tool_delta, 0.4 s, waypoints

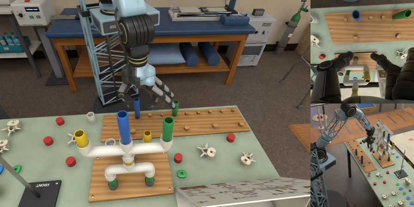R -45 493 523, 1 100 -2, 100 -1 1, 49, tips 0 -37 176, 30 123 158, 0 35 178, -30 124 158. Base. Camera 1421, 2 69 73, 100 -2 0

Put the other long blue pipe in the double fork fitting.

R613474551501501488501t500500500i500501500m500500500r500500500 B500500500
